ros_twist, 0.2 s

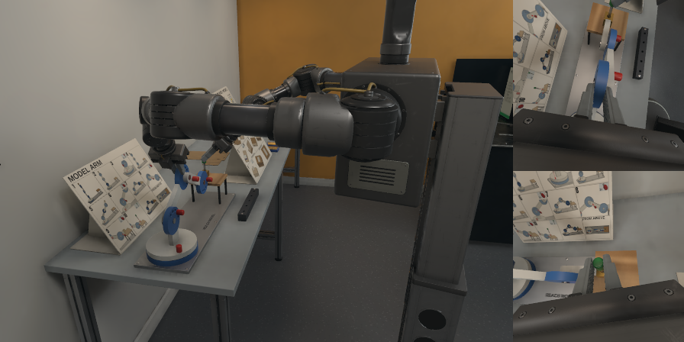R 727 -228 203, 67 30 -68, 40 -92 0, 16. L 683 4 243, 12 -56 -82, -98 -21 0, 16. Base. Camera -6 895 679, 38 -84 -38, -91 -41 -2

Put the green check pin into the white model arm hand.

right_twist: {linear: {x: 0.005, y: 0.000, z: -0.023}, angular: {x: 0.00, y: 0.00, z: 0.00}}
right_gripper: {position: 0.000}
left_twist: {linear: {x: 0.000, y: 0.000, z: 0.000}, angular: {x: 0.00, y: 0.00, z: 0.00}}
left_gripper: {position: 0.000}
cmd_vel: {linear: {x: 0.000, y: 0.000}, angular: {z: 0.00}}
